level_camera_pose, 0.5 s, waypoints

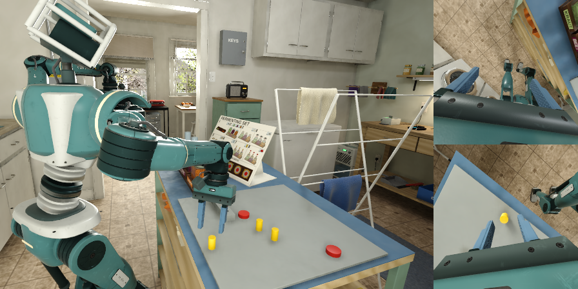R -3 394 608, -7 98 -19, -95 -1 32, 50. L -493 182 1179, 0 100 0, 87 0 -49, 110. Base. Camera 469, 1 25 97, 100 -3 0
R499598402493598481405499532050 L377545545500600500587500451110 B500500500

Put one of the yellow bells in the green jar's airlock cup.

R500605402493598481405499532042
